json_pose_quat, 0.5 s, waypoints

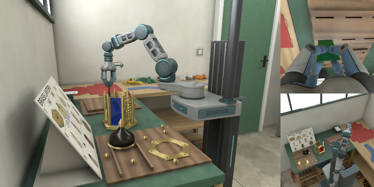R 499 -388 124, 6 11 -99, 65 75 12, 8, tips 0 -13 158, 14 0 158, 0 14 158, -14 0 158. Base. Camera 693 1013 394, -28 -93 -24, -96 30 -1
{"arm": {"position": [0.499, -0.388, 0.124], "rotation": [0.007, 0.348, 0.935, 0.061], "gripper": 0.008, "thumb": [0.000, -0.013, 0.158], "index": [0.014, 0.000, 0.158], "middle": [0.000, 0.014, 0.158], "ring": [-0.014, 0.000, 0.158]}, "base": [0.000, 0.000, 0.000]}

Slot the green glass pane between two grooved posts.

{"arm": {"position": [0.499, -0.388, 0.138], "rotation": [0.008, 0.344, 0.937, 0.056], "gripper": 0.000, "thumb": [0.000, 0.013, 0.140], "index": [-0.023, 0.000, 0.129], "middle": [0.000, -0.025, 0.128], "ring": [0.023, 0.000, 0.129]}}
